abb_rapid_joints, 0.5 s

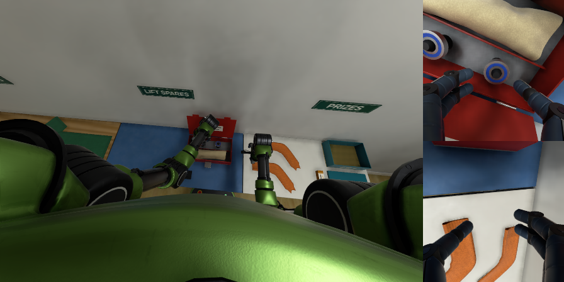R joints 0 -11 102 -3 -109 -3, 403 -224 133, 36 0 -93, 93 7 36, 58, tips 0 -38 145, 12 37 147, -12 37 146. L joints -23 11 71 -30 -106 -50, 474 110 101, 4 -2 -100, -31 95 -4, 56, tips 0 37 145, 12 -36 147, -12 -36 146. Torso joints 833. Base. Camera 91 5 1014, 39 4 -92, 10 -100 0
T_ROB_R: MoveAbsJ [-0.4,-11.4,102.3,-2.6,-109.5,-3.2], vmax, fine, tool0;
T_ROB_R: g_MoveTo 57.8;
T_ROB_R: Set_thumb [0.0,-38.0,145.4];
T_ROB_R: Set_index [11.5,36.7,146.6];
T_ROB_R: Set_middle [-11.5,37.1,146.2];
T_ROB_L: MoveAbsJ [-23.0,10.8,71.0,-29.8,-105.7,-50.2], vmax, fine, tool0;
T_ROB_L: g_MoveTo 56.3;
T_ROB_L: Set_thumb [0.0,37.3,145.1];
T_ROB_L: Set_index [11.5,-36.2,146.7];
T_ROB_L: Set_middle [-11.5,-36.1,146.1];
Set_torso [832.8];
Set_base [0.0,0.0,0.0];

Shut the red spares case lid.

T_ROB_R: MoveAbsJ [-0.4,-11.4,102.2,-2.6,-109.5,-3.2], vmax, fine, tool0;
T_ROB_R: g_MoveTo 57.4;
T_ROB_R: Set_thumb [0.0,-38.4,145.7];
T_ROB_R: Set_index [11.5,37.6,146.5];
T_ROB_L: MoveAbsJ [-26.6,5.1,88.3,-18.0,-112.7,-28.1], vmax, fine, tool0;
T_ROB_L: g_MoveTo 56.7;
T_ROB_L: Set_thumb [0.0,36.8,145.1];
T_ROB_L: Set_index [11.5,-36.8,146.7];
T_ROB_L: Set_middle [-11.5,-35.7,146.2];
Set_base [0.0,-0.1,0.0];
